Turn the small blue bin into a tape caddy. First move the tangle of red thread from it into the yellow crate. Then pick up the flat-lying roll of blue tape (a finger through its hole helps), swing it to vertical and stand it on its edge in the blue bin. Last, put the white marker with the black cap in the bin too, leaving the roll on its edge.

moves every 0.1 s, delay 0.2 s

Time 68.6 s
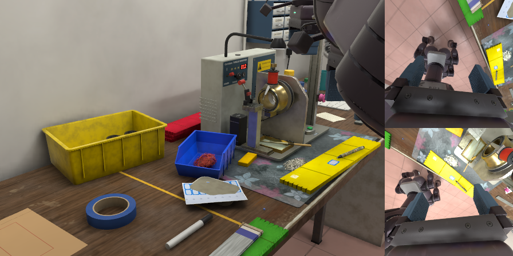C519 R569533492501600500494500600094e646512522 L560539388500600501494499600094e535508305

hold
R501496500e499503502 L501496500e500503502
R503488500500500501500e497505507 L503488500500500501500e501504505
R504479500500500502500e494503510 L504478501500500502500e506500506
R505472500500500502500e491499511 L504470501500500502500e511492505
R504471500500500501500e488495510 L503470500e514488502
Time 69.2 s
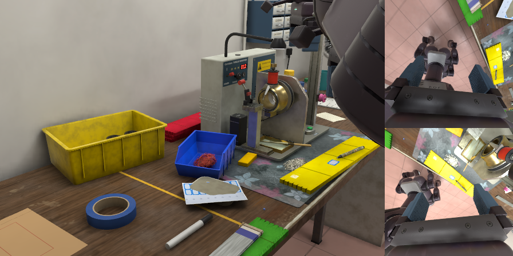C519 R570530492500600500494500600094e645513523 L560536388499600501494499600094e535509306

R500475500e489491507 L500476499500500500500e515487500
R498478500e491488505 L499479500e515487499
R500479500e493486504 L499480500e516486498
R499480500e493484503 L499481500e517486498
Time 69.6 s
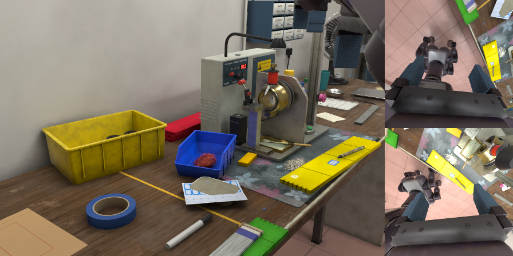C519 R571518492498600500494500600094e641511527 L561524388498600501494499600094e541504307

R497483500500500499500e494483502 L497485500500500499500e517488497
R495490500500500498500e495483501 L496492500500500498500e515493497
R495498500500500498500e496491501 L495500499500500498500e508502498
R497502500 Le502506500
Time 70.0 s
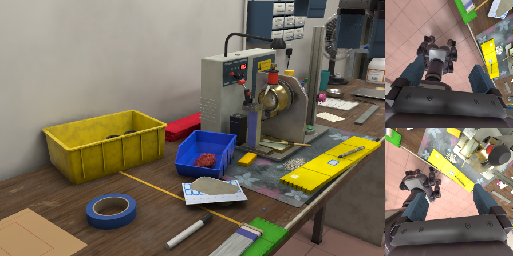C519 R570510492499600500494500600094e638505528 L561517388498600501494499600094e547499306

hold
hold
hold
hold
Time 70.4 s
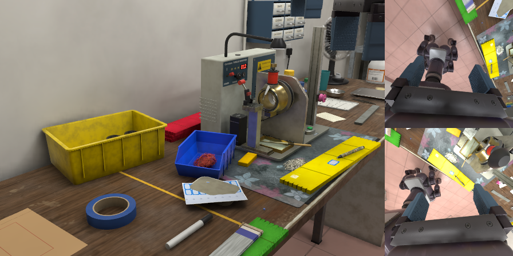C519 R569511492501600500494500600094e637503528 L559518388500600501494499600094e549500306

hold
R499501500
R500500499500501500500
R500501499
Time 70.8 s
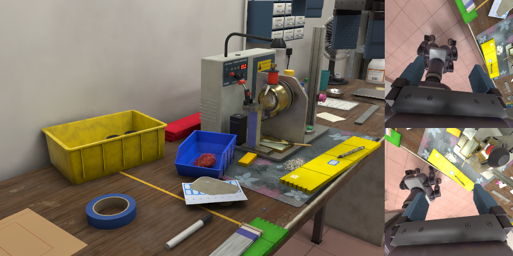C519 R569511492501600500494500600094e637503528 L560518388500600501494499600094e549500306

R498502499500501500500
R497503499499502500500e496504500
R496503498499502500500e494504500
R496504498499502500500e494504500
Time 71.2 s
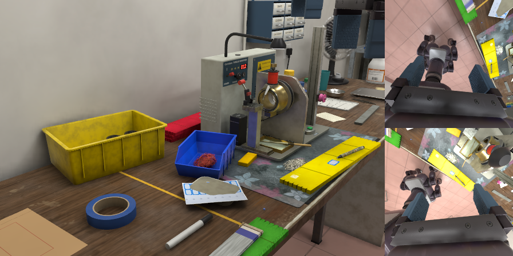C519 R569512492501600500495500600094e637502528 L560517388500600501494499600094e549500306

R496505498499502500500e496502500
R496506497499503500500e496503500
R494506497499503500500e495503500
R493507497498503500500e494505500
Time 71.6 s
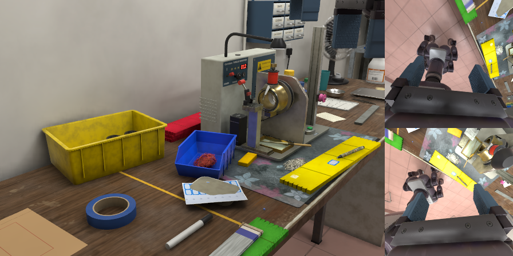C519 R567513491501600498498502600094e635504529 L560517388500600501494499600094e549500306

R493506496498503500500e493504500
R494507496498504500500e494504500
R492508495498505500500e494504500
R491510494498505500500e493505500
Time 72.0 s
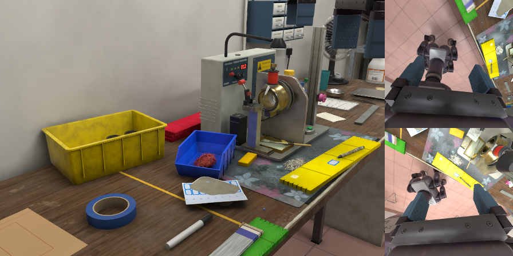C519 R564516489501600496503504600094e633506529 L560517388500600501494499600094e549500306

R491509494498504500500e492505500
R492508494498504500500e492505500
R492509493498505499500e490503499
R490511492499506499500e489504499
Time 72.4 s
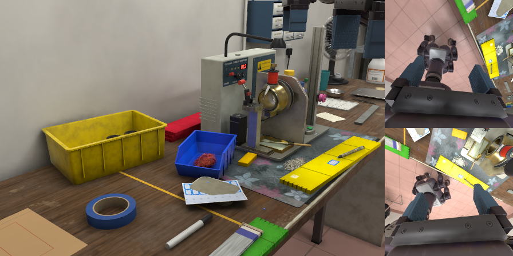C519 R561520487501600493509506599094e630508529 L560517388500600501494499600094e549500306

R488511492499506499500e488505499
R489510492498506500500e489505499
R490509491498506500500e489504499
R489510491498506499500e489503499
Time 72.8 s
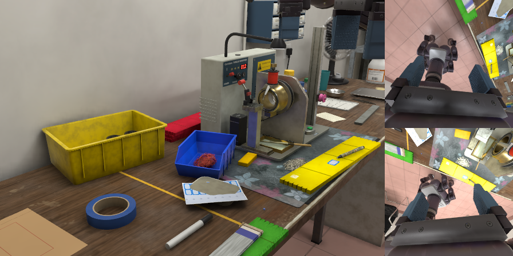C519 R557524484502600492517508598094e626509528 L560518388500600501494499600094e549500306

R488510490498506499500e488503499
R488510490498507499500e489502499
R489510489499507500500e488502499
R489510489499507499500e488502498 Le500501500
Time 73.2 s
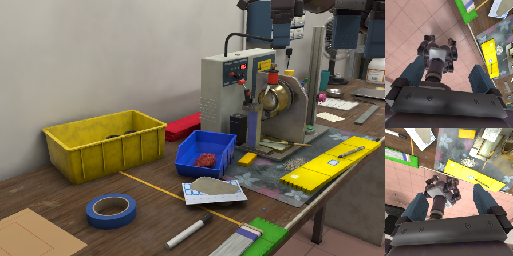C519 R552528480502599489526510596094e622510528 L560517388500600501494499600094e549500306

R488510489499507499500e487502497 Le500502500
R488509489499507499500e487501497 Le500502500
R489510489499507499500e488500497
R489509489500508499500e488499497 Le501497499
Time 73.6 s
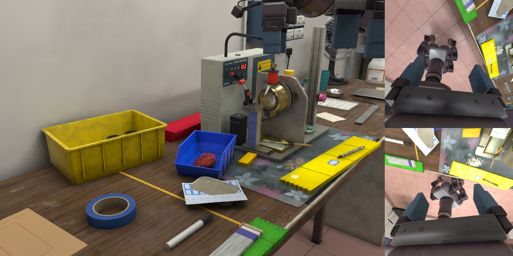C519 R547532475503599487535511593094e617511527 L560517388500600501494499600094e549500306

R488509489500508499500e487500496
R489507488500508500500e488497496 L500498500500500500500
R491509489500508499500e488497496
R488509490500509499500e489496496
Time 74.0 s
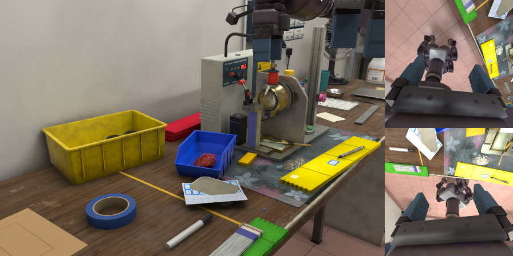C519 R543536471503599487545510589094e611510525 L560517388500600501494499600094e549499306

R487508491500509499500e491495497 L498501500
R491505491500509500500e491492496
R493506491500509500500e491494496
R490508492501509499500e492494497
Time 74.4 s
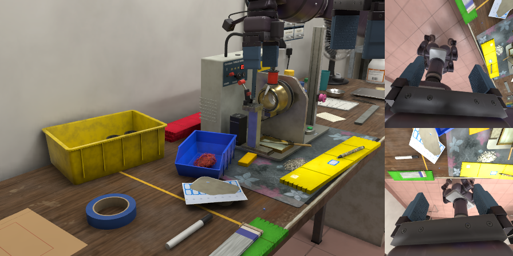C519 R538539466503599487556509582094e607509523 L560517388500600501494499600094e549500306

R490507493501509499500e491493496
R492505493501509500500e492492496
R492504494501510500500e493491496
R493505495501510500500e494490496
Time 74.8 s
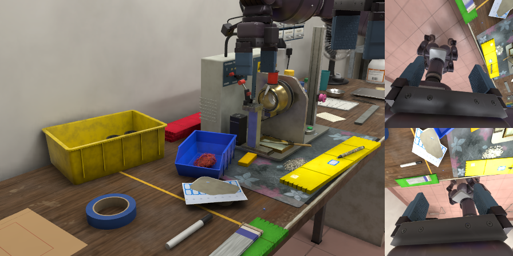C519 R535542463502599489566507575094e603506522 L560518388500600501494499600094e549500306

R493506496501510500500e494491496
R493505496501510500500e494492496
R493503497501510500500e496490497
R495503498501510500500e497489497
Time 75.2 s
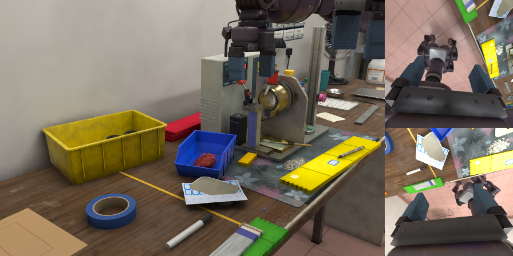C519 R532544461501600490576506565094e600503520 L559518388500600501494499600094e549500306

R494504499501510501500e496490496
R494503500501510501500e497492497
R495503501501510501500e497492497
R496502502501510500500e499490498
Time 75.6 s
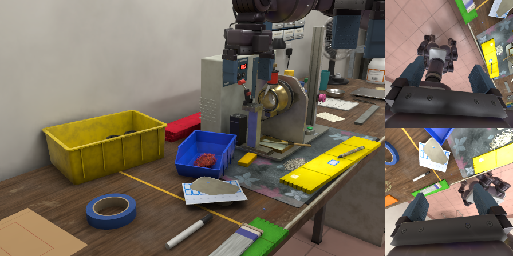C519 R529546460499600492584505553094e598499519 L560518388500600501494499600094e549500306

R497502502501510500500e499490498
R497502502501510501500e499490498
R496502502501509501500e500491498
R497502503501509501500e501491498 Le500500500
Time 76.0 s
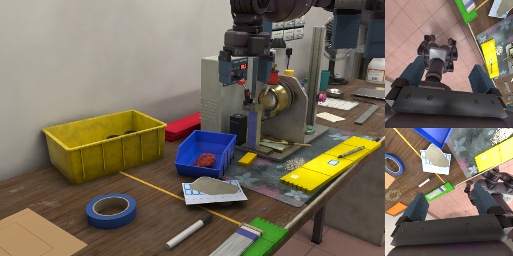C519 R528546461497600494591505541094e597495518 L560517388500600501494499600094e549500306

R498502504501509501500
R498503504500509501500e502493499 Le497503501
R496501504500509501500e502492498
R499499504500509501500e503491498
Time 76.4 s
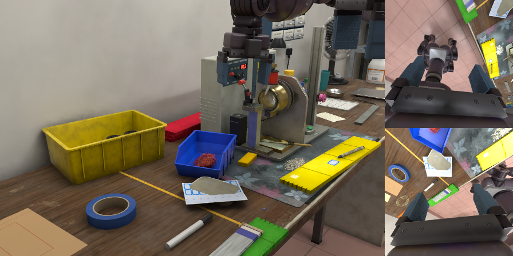C519 R527547462495600496596506529094e598492517 L560518388500600501494499600094e549500306

R500501505501508501500e502493498
R499503505500508501500e503494499
R498502504500508501500e502496499
R499500504500508501500e503494499
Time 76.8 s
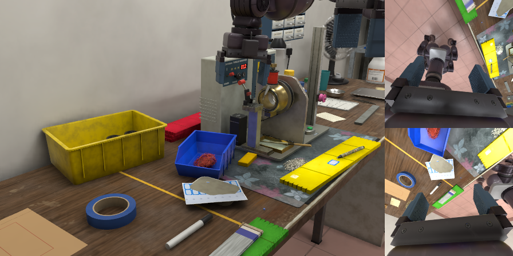C519 R526548464493600497598507517094e599489516 L560517388500600501494499600094e549500306

R500500505500507501500e503494499
R499501505500506501500e502495499
R500502505500506500500e502496499
R500502504500506500500e502496499
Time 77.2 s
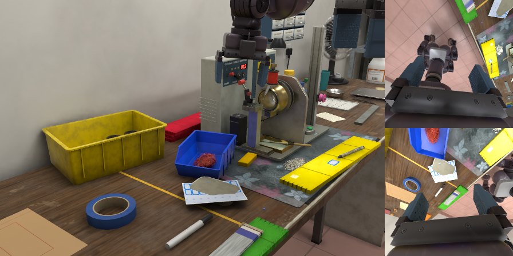C519 R526548466492600498599509507094e600486516 L560517388500600501494499600094e549500306

R500501504500506501500e503497500
R500500503500505501500e503497500
R500500503500504501500
R500500503500504500500
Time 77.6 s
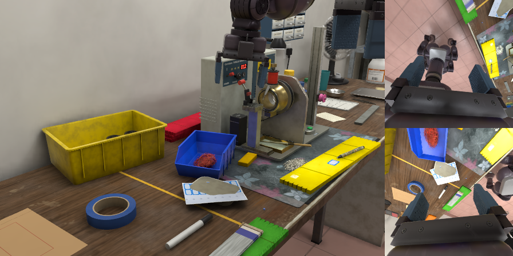C519 R525549468491600499600509498094e601485516 L560517388500600501494499600094e549500306

R500501503500504500500
R500501503500504500500e503496500
R500501502e501496499
R500500501500502501500e501497499
